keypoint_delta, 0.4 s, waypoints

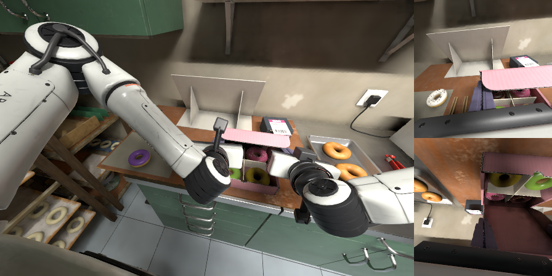R 240 323 311, 22 44 87, -96 -5 26, 2. L 45 322 354, 17 44 88, 98 -4 -17, 2. Base. Head 16 42. Camera 482, 0 67 74, 100 0 0

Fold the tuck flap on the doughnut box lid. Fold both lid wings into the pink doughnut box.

R497514492497489505506490502 L498516491498488506507488505 B500500500 E500500
